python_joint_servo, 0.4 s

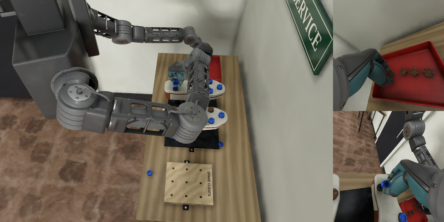R joints 70 17 -88 84 104 -63 -65, 431 87 193, 3 3 -100, -55 84 1, 9, tips 16 29 124, 17 61 125, 6 45 63, -10 43 56. L joints 36 25 -29 55 26 -47 17, 686 341 48, 0 0 -100, -100 -9 0, 10, tips 16 -29 124, 15 -63 125, 7 -45 63, -10 -43 56. Torso joints 432. Base. Camera 153 -757 1107, 16 60 -79, 96 -27 -1
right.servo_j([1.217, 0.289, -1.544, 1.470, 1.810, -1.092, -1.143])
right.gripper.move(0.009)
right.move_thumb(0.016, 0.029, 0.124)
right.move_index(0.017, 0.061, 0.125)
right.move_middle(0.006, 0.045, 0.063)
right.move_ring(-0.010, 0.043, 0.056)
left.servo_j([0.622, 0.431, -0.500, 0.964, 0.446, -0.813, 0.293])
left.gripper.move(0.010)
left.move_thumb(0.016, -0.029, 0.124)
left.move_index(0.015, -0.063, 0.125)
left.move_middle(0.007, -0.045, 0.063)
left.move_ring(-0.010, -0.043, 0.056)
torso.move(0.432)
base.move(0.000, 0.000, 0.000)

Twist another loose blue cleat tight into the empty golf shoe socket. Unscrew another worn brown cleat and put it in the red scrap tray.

right.servo_j([1.173, 0.295, -1.552, 1.457, 1.781, -1.052, -1.183])
right.gripper.move(0.000)
right.move_thumb(0.019, 0.051, 0.117)
right.move_index(0.019, 0.042, 0.118)
right.move_middle(0.006, 0.044, 0.063)
right.move_ring(-0.010, 0.042, 0.056)
left.servo_j([0.633, 0.399, -0.507, 0.872, 0.444, -0.744, 0.271])
left.gripper.move(0.000)
left.move_thumb(0.018, -0.049, 0.118)
left.move_index(0.018, -0.043, 0.118)
left.move_middle(0.007, -0.044, 0.063)
